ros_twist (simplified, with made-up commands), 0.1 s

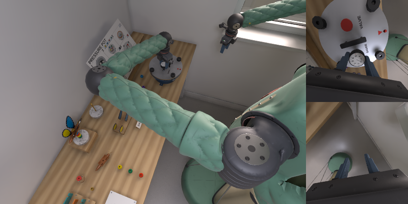R 587 -445 177, 0 1 -100, 13 -99 -1, 45. L 756 -54 154, 0 0 -100, -100 -6 0, 44. Base. Camera 126 475 1073, 42 -28 -86, -61 -79 -4

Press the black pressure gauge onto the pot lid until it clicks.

right_twist: {linear: {x: 0.000, y: 0.000, z: 0.000}, angular: {x: 0.00, y: 0.00, z: 0.00}}
right_gripper: {position: 0.045}
left_twist: {linear: {x: -0.003, y: -0.004, z: -0.002}, angular: {x: 0.00, y: 0.00, z: 0.00}}
left_gripper: {position: 0.034}
cmd_vel: {linear: {x: 0.000, y: 0.000}, angular: {z: 0.00}}
